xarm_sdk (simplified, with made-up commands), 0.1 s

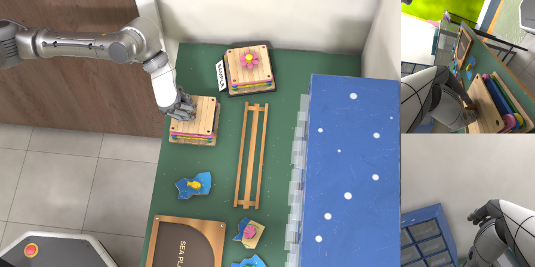R 580 -91 397, 53 58 -63, 81 -56 17, 104, tips 9 -10 133, 25 112 135, 7 113 135, -11 113 131. L 473 459 71, 60 3 -80, -8 100 -2, 3, tips 16 -37 133, 17 -64 135, 7 -48 68, -11 -46 61. Base. Camera 649 -185 1348, -10 41 -90, 99 9 -7
right.set_servo_cartesian([579.5, -91.1, 397.0, 165.0, -49.6, 66.9])
right.set_gripper_position(850)
right.move_thumb(8.8, -9.9, 133.1)
right.move_index(24.9, 112.2, 134.9)
right.move_middle(6.5, 112.7, 135.3)
right.move_ring(-11.4, 113.1, 131.3)
left.set_servo_cartesian([473.0, 458.6, 71.3, -178.7, 36.7, -174.9])
left.set_gripper_position(24)
left.move_thumb(16.3, -36.7, 133.4)
left.move_index(17.0, -63.7, 134.8)
left.move_middle(7.1, -48.1, 67.8)
left.move_ring(-10.8, -46.0, 60.6)
base.move(0.0, 0.0, 0.0)

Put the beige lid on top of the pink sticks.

right.set_servo_cartesian([579.7, -91.0, 396.9, 165.1, -49.6, 66.9])
left.set_servo_cartesian([472.7, 458.6, 64.1, -178.7, 36.7, -174.9])
left.set_gripper_position(0)
left.move_thumb(17.2, -46.1, 130.2)
left.move_index(19.0, -54.8, 131.8)
left.move_middle(7.0, -48.1, 67.7)
left.move_ring(-10.7, -46.0, 60.6)
base.move(0.0, -0.1, 0.0)
